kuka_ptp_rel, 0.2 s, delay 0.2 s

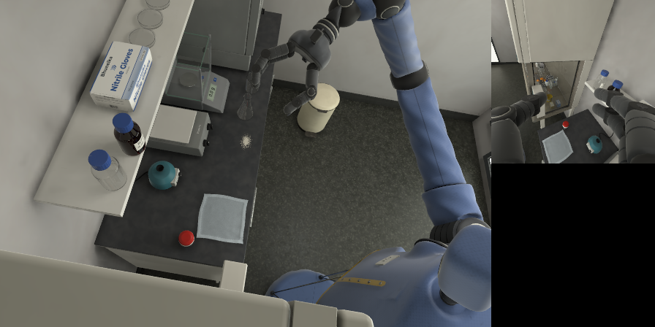R joints 95 30 -41 97 -72 37 167, 667 66 1655, -17 91 -38, 96 24 13, 83, tips 0 -58 177, 15 47 178, -15 47 178. Torso joints 784. Camera 339 452 2285, 30 -31 -90, -59 -81 8

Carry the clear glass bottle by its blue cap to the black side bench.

PTP_REL {A1 1.55, A2 -4.73, A3 -2.33, A4 -4.68, A5 -1.02, A6 0.15, A7 -0.21}
GRIP(66.4)
SET_thumb({thumb_x 0.0, thumb_y 1.5, thumb_z -1.0})
SET_index({index_x 0.0, index_y -6.0, index_z -1.0})
SET_middle({middle_x 0.0, middle_y -6.0, middle_z -1.0})
